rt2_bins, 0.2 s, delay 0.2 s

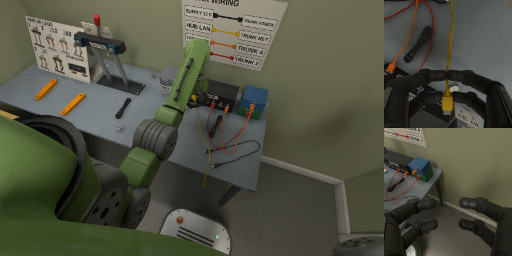R 480 -427 1111, 68 35 -64, 46 -89 0, 32, tips 18 -24 131, 18 24 131, -18 24 131, -18 -24 131. L 565 180 921, 0 0 -100, -57 82 0, 0, tips 18 5 131, 18 -9 129, -18 -14 130, -18 14 130. Base. Camera 98 23 1495, 50 19 -84, 35 -94 0

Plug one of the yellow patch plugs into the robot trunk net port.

0 128 128 128 128 128 128 192 128 128 128 128 128 128 128 128 128 128 128 128 129 133 108 128 128 100 255 128 128 128 128 128 128 128 129 129 128 128 128 128 128 128
